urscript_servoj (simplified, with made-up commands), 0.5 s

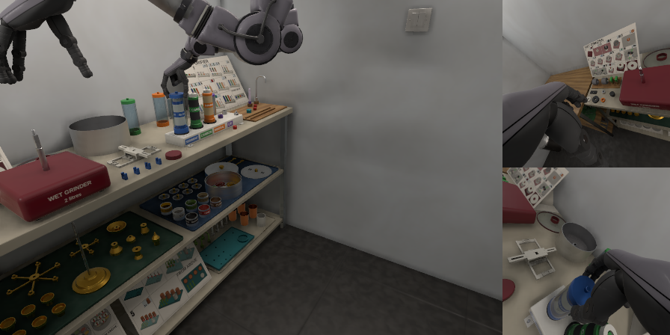R joints -17 4 111 -10 -60 26, 382 -323 1015, 0 1 -100, 94 -35 -1, 52, tips 17 14 124, 24 81 125, 5 81 126, -12 42 56, -27 39 52. L joints 19 3 107 3 -89 1, 553 287 1185, 0 0 -100, -100 0 0, 96, tips 15 12 123, 26 -105 124, 5 -106 125, -16 -106 122, -40 -102 103. Torso joints 716. Base. Camera 302 899 1252, -15 -89 -42, -98 17 -3
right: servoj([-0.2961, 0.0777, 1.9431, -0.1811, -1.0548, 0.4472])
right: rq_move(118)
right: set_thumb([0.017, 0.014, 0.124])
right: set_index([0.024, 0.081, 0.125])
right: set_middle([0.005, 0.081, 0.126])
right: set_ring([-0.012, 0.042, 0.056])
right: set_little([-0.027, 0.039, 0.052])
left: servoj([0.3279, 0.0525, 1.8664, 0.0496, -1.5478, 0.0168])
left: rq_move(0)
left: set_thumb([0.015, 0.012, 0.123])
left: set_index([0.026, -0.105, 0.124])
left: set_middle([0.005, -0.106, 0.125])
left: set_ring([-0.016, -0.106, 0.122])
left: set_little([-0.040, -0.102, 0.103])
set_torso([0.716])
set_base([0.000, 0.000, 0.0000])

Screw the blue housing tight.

right: servoj([-0.1174, -0.1350, 1.7093, -0.7573, -1.4165, 1.3131])
right: rq_move(157)
right: set_thumb([0.016, 0.021, 0.124])
right: set_index([0.024, 0.076, 0.125])
right: set_middle([0.005, 0.077, 0.125])
right: set_ring([-0.012, 0.042, 0.057])
right: set_little([-0.028, 0.040, 0.051])
left: servoj([0.3250, 0.0504, 1.8687, 0.0483, -1.5489, 0.0166])
set_base([0.000, 0.000, 0.0001])
